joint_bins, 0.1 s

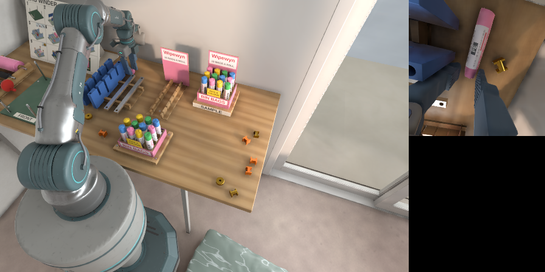R joints -17 60 62 0 58 111, 707 211 25, -1 -1 -100, 100 -7 -1, 34. Torso joints 124. Base. Camera -137 -446 827, 57 18 -80, 33 -94 2

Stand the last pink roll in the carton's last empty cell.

128 129 129 128 127 128 96 128 128 128 128
